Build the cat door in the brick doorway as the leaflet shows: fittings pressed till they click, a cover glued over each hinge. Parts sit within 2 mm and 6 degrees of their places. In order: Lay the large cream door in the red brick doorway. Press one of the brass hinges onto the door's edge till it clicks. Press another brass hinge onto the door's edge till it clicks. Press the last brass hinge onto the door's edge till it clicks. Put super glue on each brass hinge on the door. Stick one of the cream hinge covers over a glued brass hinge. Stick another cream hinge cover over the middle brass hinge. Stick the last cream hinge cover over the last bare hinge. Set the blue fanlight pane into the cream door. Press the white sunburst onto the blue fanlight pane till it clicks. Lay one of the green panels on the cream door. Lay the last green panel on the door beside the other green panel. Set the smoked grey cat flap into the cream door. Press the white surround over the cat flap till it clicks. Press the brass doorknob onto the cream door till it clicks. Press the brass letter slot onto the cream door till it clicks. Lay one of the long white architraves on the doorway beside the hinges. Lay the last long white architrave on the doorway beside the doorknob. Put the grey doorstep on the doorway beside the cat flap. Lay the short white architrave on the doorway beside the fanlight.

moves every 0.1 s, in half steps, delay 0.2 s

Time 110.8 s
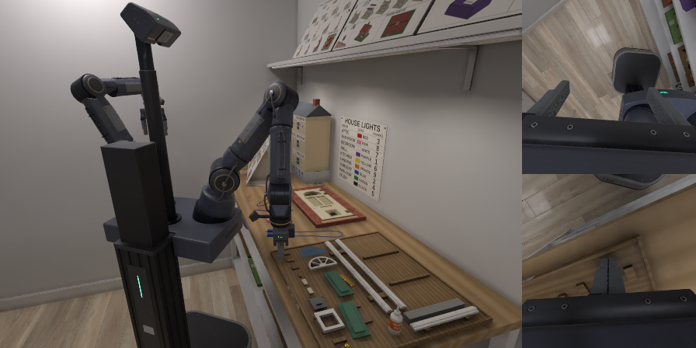C518 R510639454500600500503500600000e514512490 L365558603500600500594500465110e336500531

R498504500500466502500
R500504500500472502500
R500504500500480500500
hold
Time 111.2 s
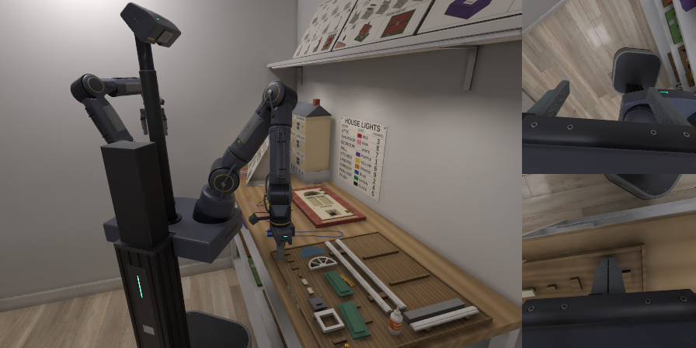C518 R510639454500600500477500597000e513511489 L365558603500600500594500465110e336500531

R500502500500496500500
R500496500
R500486500
R500468498
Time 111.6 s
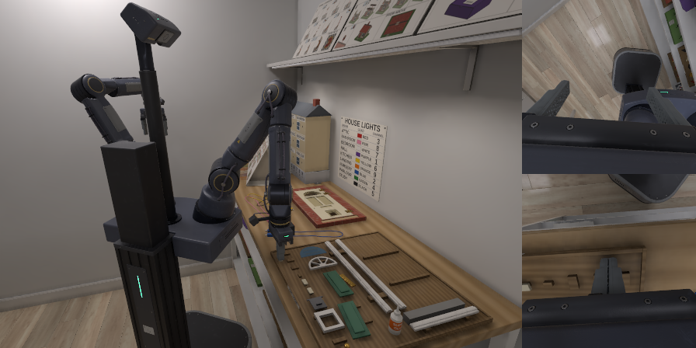C518 R510639454500600500473500596000e512510489 L365558603500600500594500465110e336500531

R500458500
R500464500
R498476498
hold
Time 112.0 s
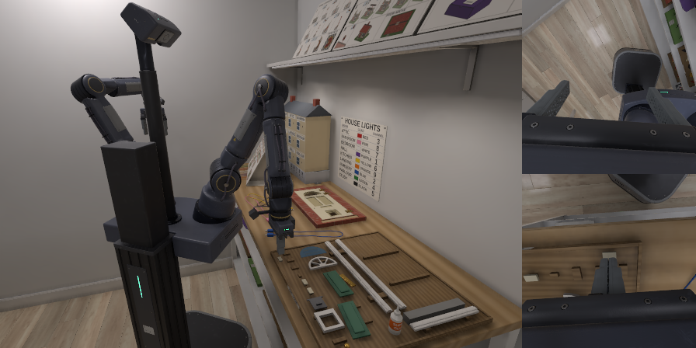C518 R510633454500600500473500596000e505506491 L365558603500600500594500465110e336500531

hold
R500500500
hold
hold
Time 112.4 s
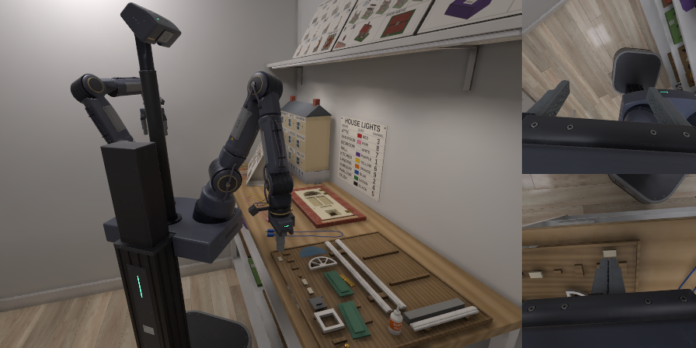C518 R510631454500600500473500596000e501503491 L365558603500600500594500465110e336500531

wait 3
R512498498499504496540
R528498496497508492540
R550498493494514487540
R569498491492520483540
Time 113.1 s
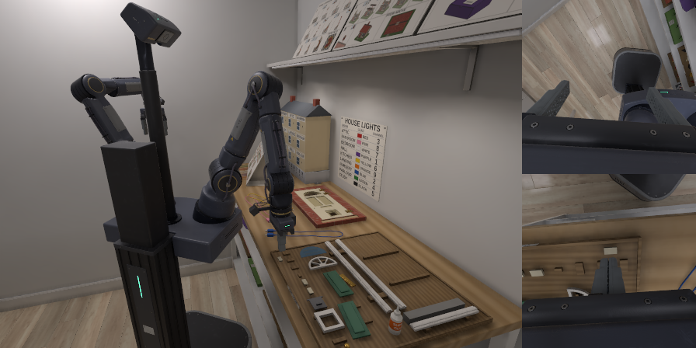C518 R513630454503600499476502597000e501503491 L365558603500600500594500465110e336500531

R581496487489526479539
R585496487489526477500
R587496486489526475500
R587494486489526475500
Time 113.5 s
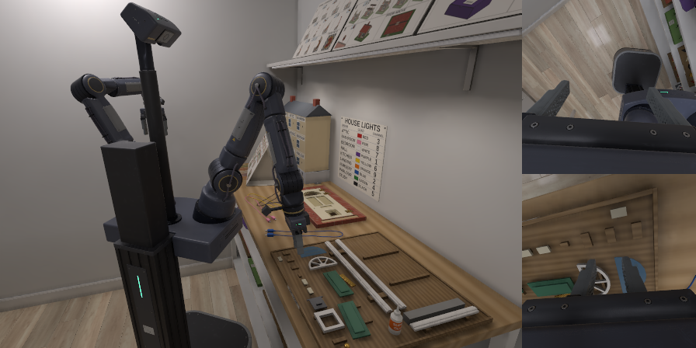C518 R527630452514599491491510599040e502504492 L365558603500600500594500465110e336500531

R587494484489526475500
R585494485489526475500
R587492484489528475500
R583492485489526477500e516512482
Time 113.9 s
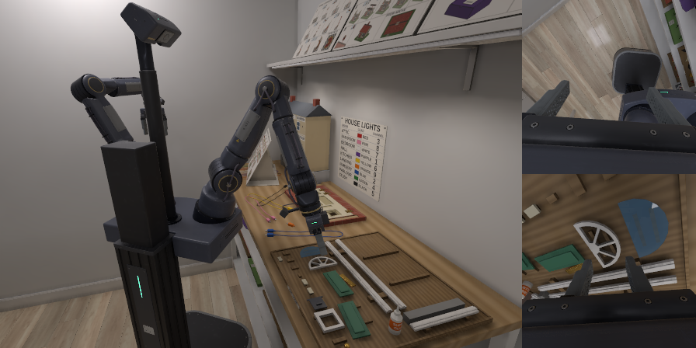C518 R547629449529593478514518597046e507507494 L365558603500600500594500465110e336500531

R561494486492520483500e502506457
R544492484494516485500e495502450
R536490485494512487500e499504464
R536492481494514487500
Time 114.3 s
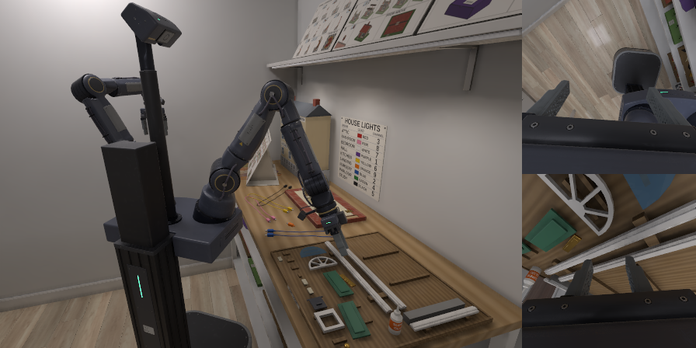C518 R562629445537587466534521592046e511509490 L365558603500600500594500465110e336500531

R529494460492520483500
R522492435489524477500
R511490418489524475500
R505492415491524475500
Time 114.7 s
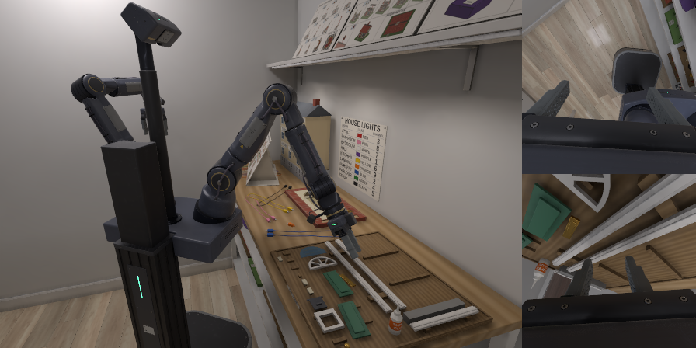C518 R570627436542578454551521583046e513512481 L365558603500600500594500465110e336500531

R503492413491526475500
R501492413489526477500
R499492413489528477500
R498492411489528475500
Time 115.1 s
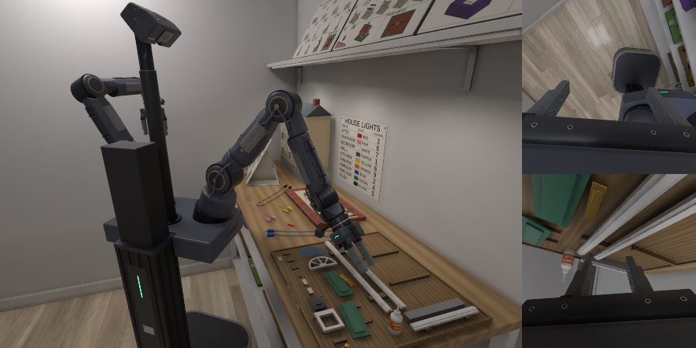C518 R571626419545567442567517572046e515516474 L365558603500600500594500465110e336500531

R499492415489526477500
R499492415489526477500
R499492419489524479500
R498492428489522481500
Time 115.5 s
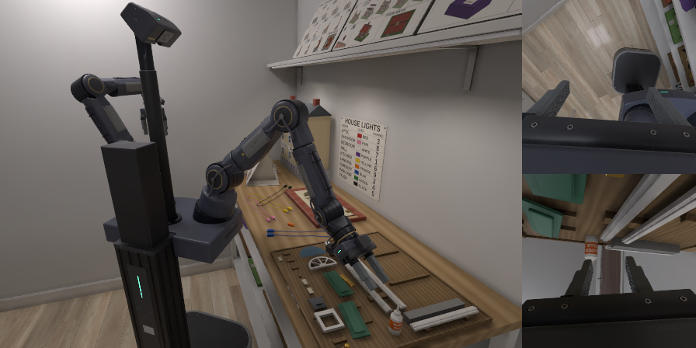C518 R571625399542554427583509555046e518522467 L365558603500600500594500465110e336500531

R497494446492516485500
R496496468495510491500
R498496488
hold
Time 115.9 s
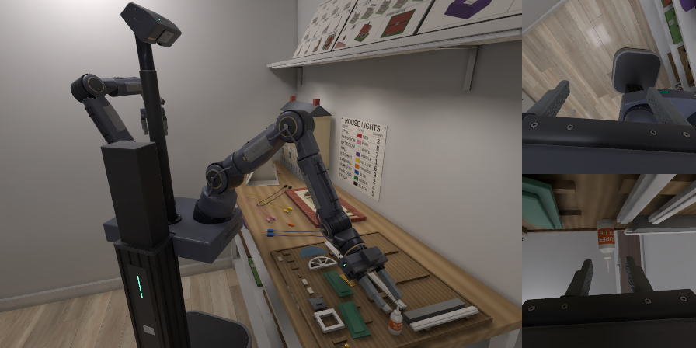C518 R571623385537544418591501542046e522529462 L365558603500600500594500465110e336500531

R498498500
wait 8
R498496502
hold
hold
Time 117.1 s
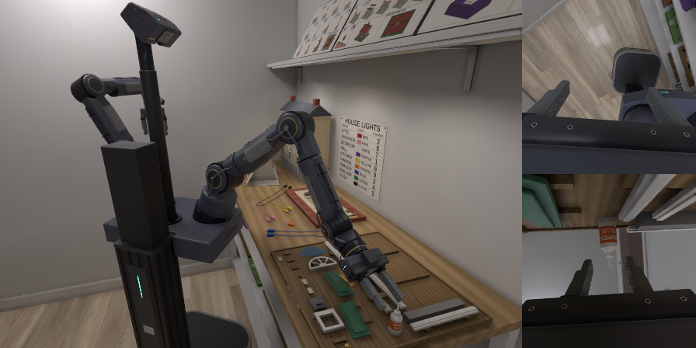C518 R571623384537543418591500541046e522530461 L365558603500600500594500465110e336500531

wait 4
R501506496500502500500
R503516490500504500500
R506526485500506498500
R508530483500506498500
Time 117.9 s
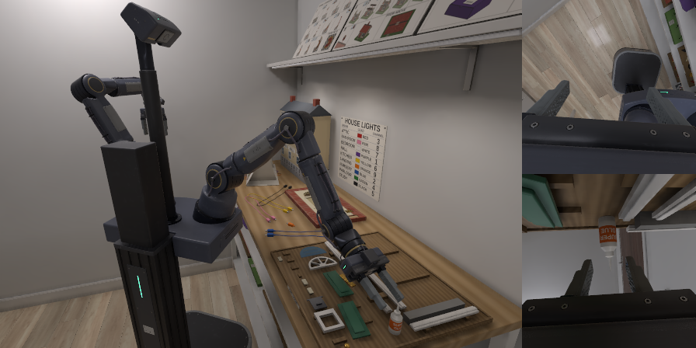C518 R571624384536543417591501541046e522531461 L365558603500600500594500465110e336500531

R506530483500506500500
R502526488
R499516496500502500500
R498508500
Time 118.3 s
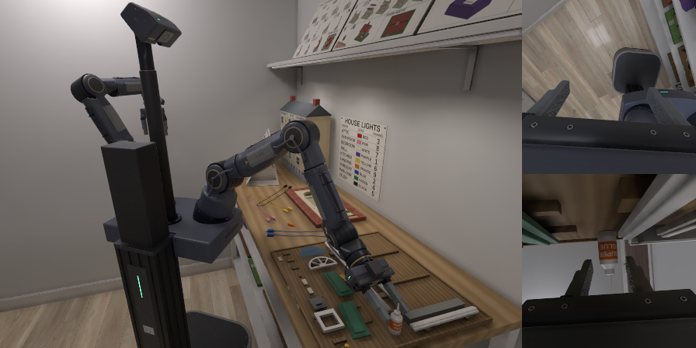C518 R573630380533543416593500536046e526538459 L365558603500600500594500465110e336500531

hold
hold
R498498500500500500497
hold
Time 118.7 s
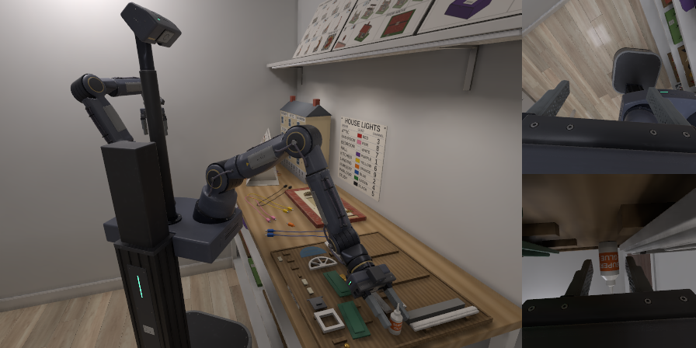C518 R573633380532543416594500535046e527540458 L365558603500600500594500465110e336500531

hold
hold
R500498500500500500497
hold
R498498502500500498497
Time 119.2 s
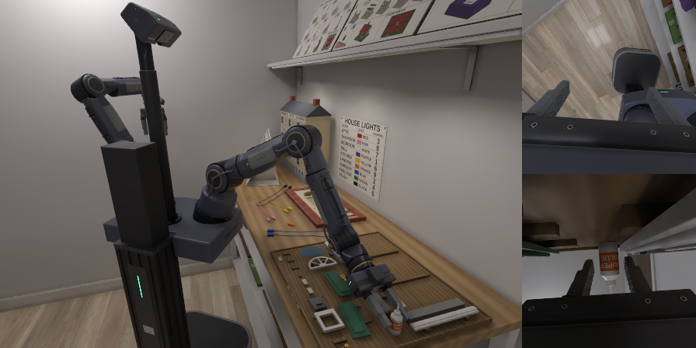C518 R573633380532543416594500535040e527540458 L365558603500600500594500465110e336500531

hold
R498498500500500500497
hold
R498498500500500500497
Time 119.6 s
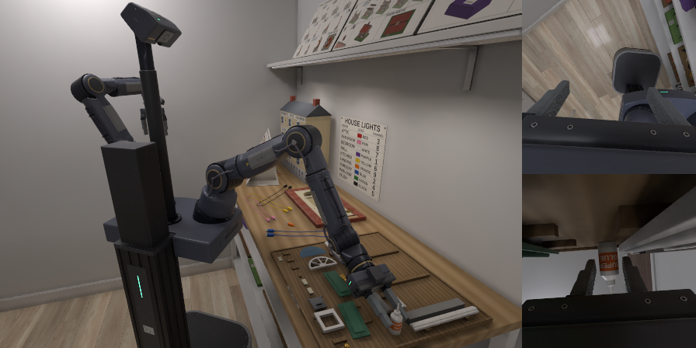C518 R573633380532543416594500535034e527540458 L365558603500600500594500465110e336500531

hold
R498498500500500500497
hold
R498498500500500500497
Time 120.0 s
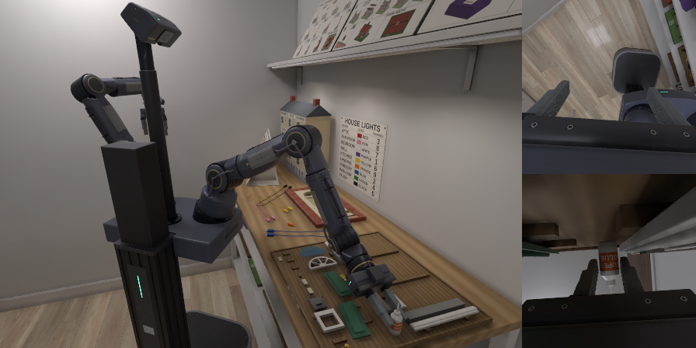C518 R573633380532543416594500535028e527540458 L365558603500600500594500465110e336500531

hold
R498498500500500500497
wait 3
R498486500
R498474500
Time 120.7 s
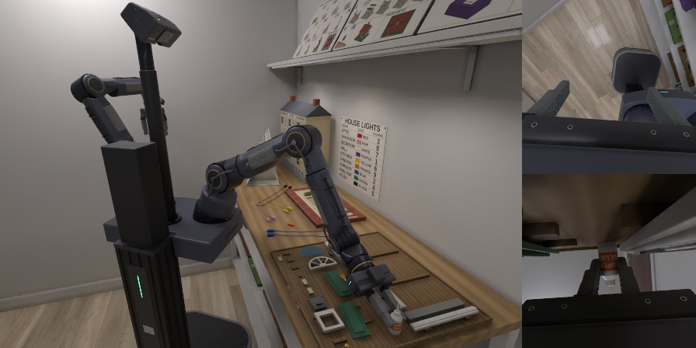C518 R573633380532543416594500535024e527540458 L365558603500600500594500465110e336500531

R498460500
R499456504
R499468522506500499500
R500486542512502498500
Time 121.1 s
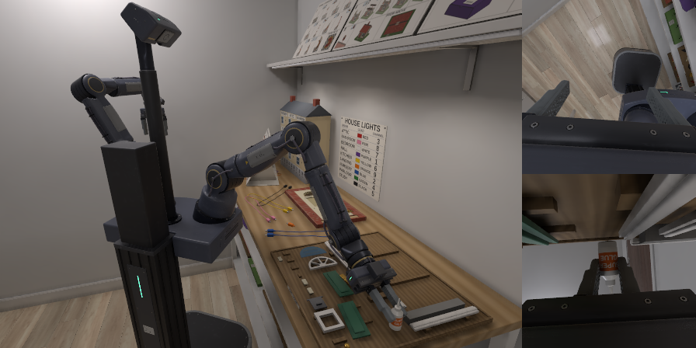C518 R573627380532543416594500535024e525534460 L365558603500600500594500465110e336500531

R500498573520504499500
R501504599526506499500
R500504609530508498500
R499506611532508500500e478462529
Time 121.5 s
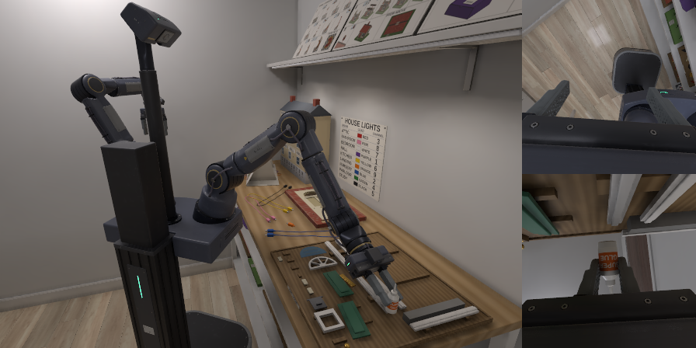C518 R573624392531553421594495533024e522526467 L365558603500600500594500465110e336500531

R499506613532508500500
R499506615532506500500
R501504617532506500500
R499504617532508500500
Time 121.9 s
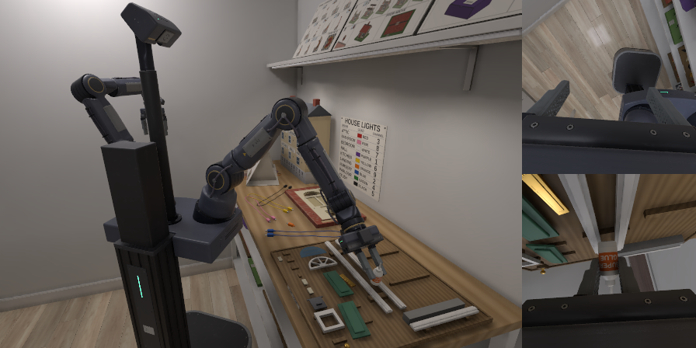C518 R573626417527570433596487526024e517519473 L365558603500600500594500465110e336500531

R500506619532508498500
R499506617532508498500
R501504617532506500500
R499504617532506500500e490492499
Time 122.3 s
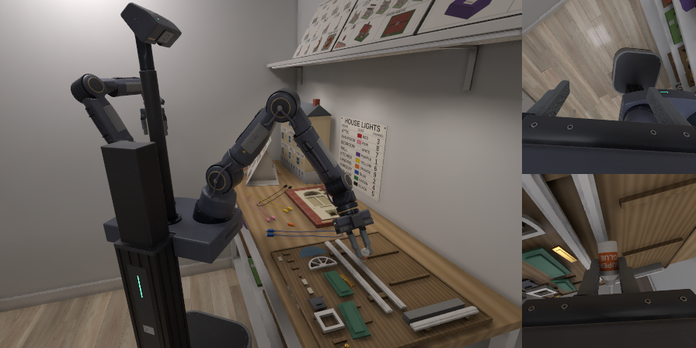C518 R574627440525582448597481518024e514515476 L365558603500600500594500465110e336500531

R499502617534508499500
R501502617534508499500
R502502619532506498500
R502502619532506498500
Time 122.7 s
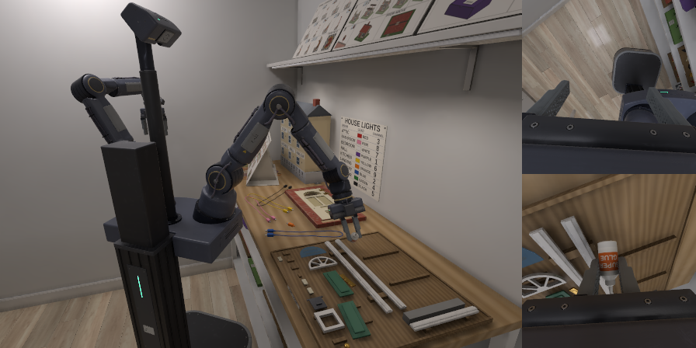C518 R574628466524592468597478508024e512512477 L365558603500600500594500465110e336500531

R502502619534506499500
R501500617534508499500
R501500617532508498500
R502500619532506498500
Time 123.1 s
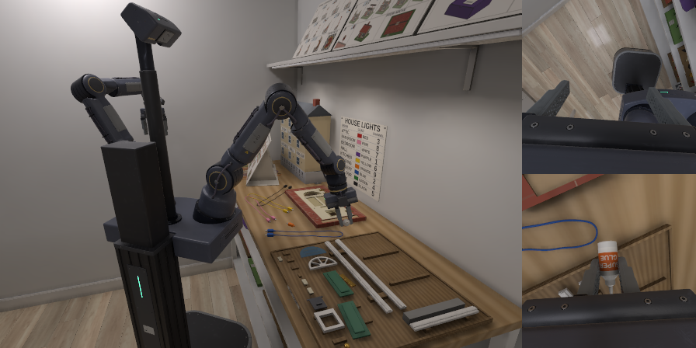C518 R575628495524597493597476496024e513513479 L365558603500600500594500465110e336500531

R501498617532506500500e522518499
R501498617532506500500e524522501
R501498615532506498500e525522507
R501496617532506498500
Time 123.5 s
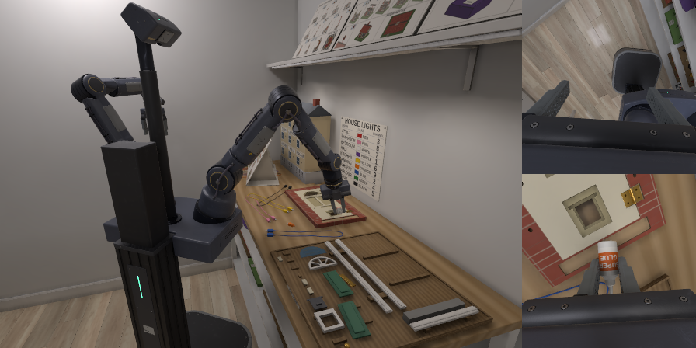C518 R575628518525596513596477486024e516515480 L365558603500600500594500465110e336500531

R501496617532508498500
R501496617534508497500
R501496613532506498500
R501494617532506498500 L498500498
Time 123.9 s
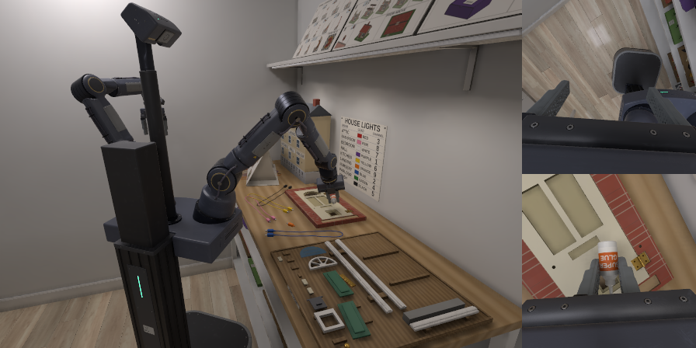C518 R576628545527590534595481475024e522520483 L365558603500600500594500465110e335500531

R503494617532506498500
R503494613532506498500
R503494613532508498500
R501492615534508497500
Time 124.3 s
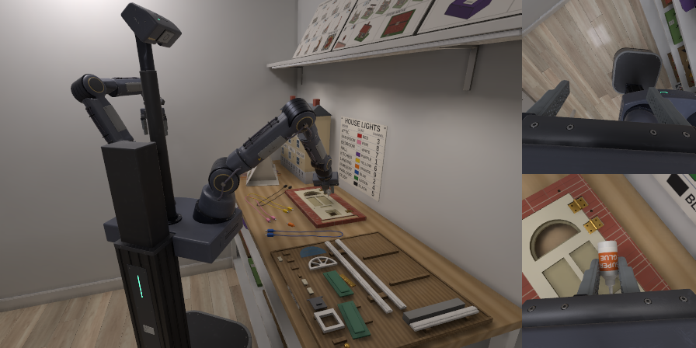C518 R577628570530579553593487467024e529527492 L365558603500600500594500465110e336500531

R501494615534506497500
R502500607530506498500
R503508582524506499500
R502514558518504498500
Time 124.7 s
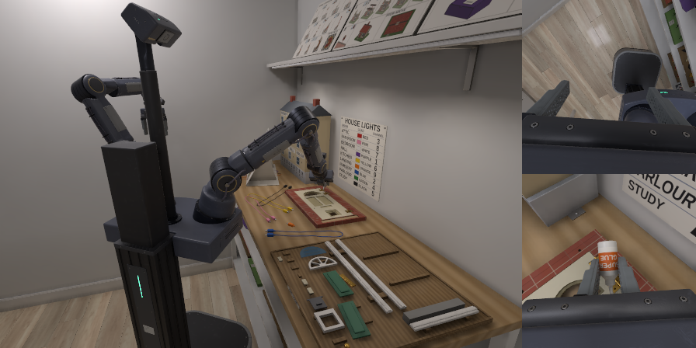C518 R578627596534563569591495460024e534535504 L365559603500600500594500465110e336500531

R500516530510502499500
R499512510
hold
hold
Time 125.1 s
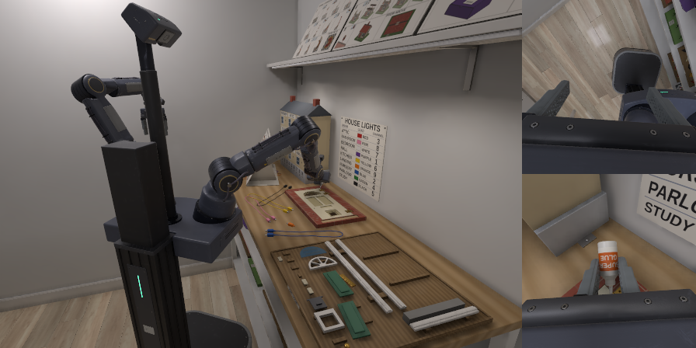C518 R578630611537553576590500456024e537543513 L365558603500600500594500465110e335500531

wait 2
R497500496
hold
R497498496
hold
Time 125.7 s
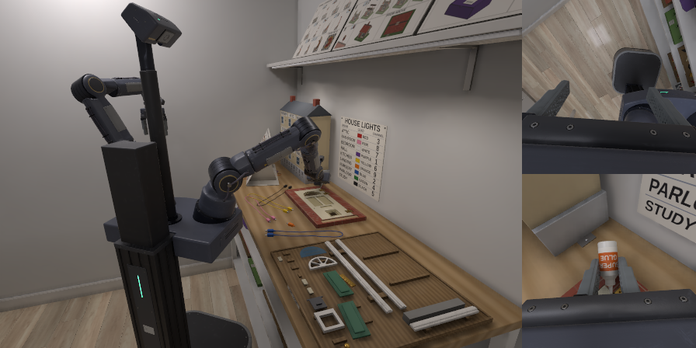C518 R578631611537553576590500456024e538544513 L365558603500600500594500465110e335500531

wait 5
R500500498
R500502498
R500506498
R500506498
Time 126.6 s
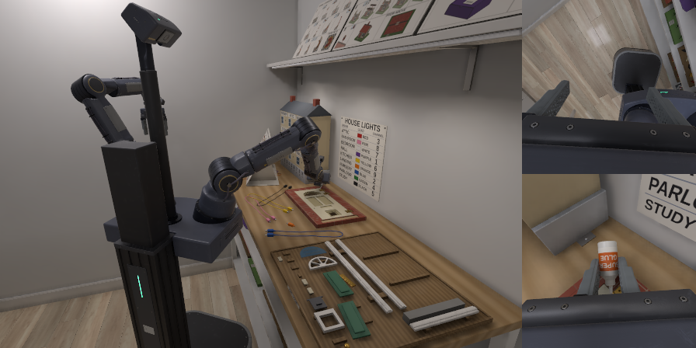C518 R578631610537553576590500456024e538544513 L365558603500600500594500465110e335500531

R500506498
hold
R498500500
hold
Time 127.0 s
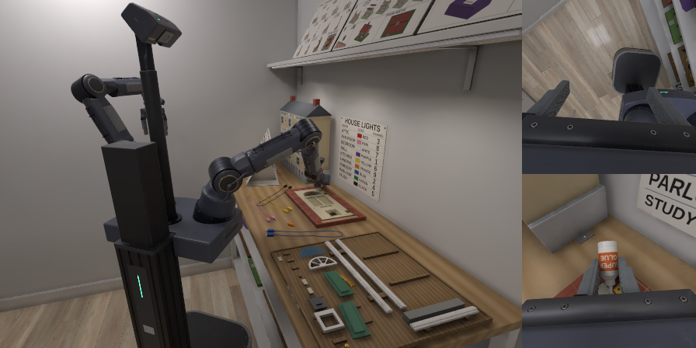C518 R578633610537553576590500456024e538546513 L365558603500600500594500465110e335500531

hold
hold
R500492498
R500486498
R499484496
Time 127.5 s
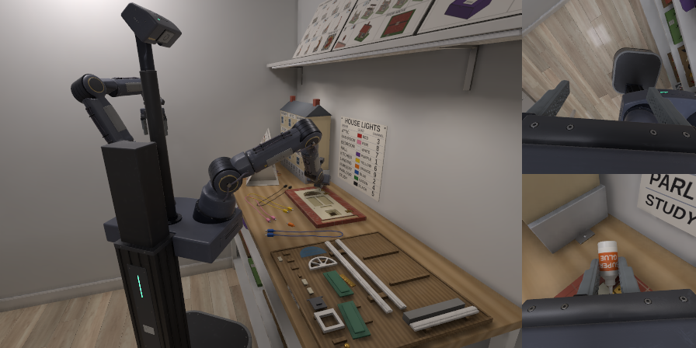C518 R578632610537553576590500456024e538545513 L365559603500600500594500465110e335500531

R499488492
R503492473
R508496457
R511496448502500500500
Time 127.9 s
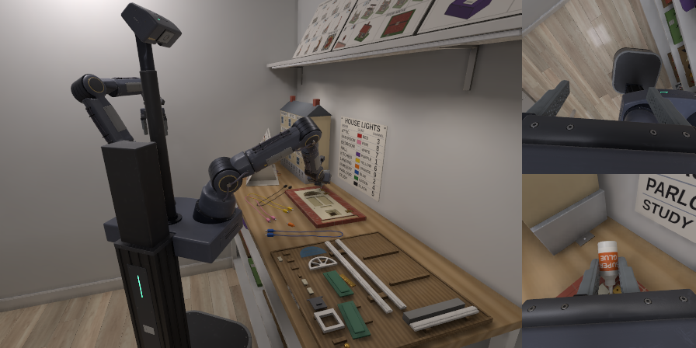C518 R579630609537553576590500456024e538544512 L365559603500600500594500465110e335500531

R510498452
R508500471
R502504488
R499506496
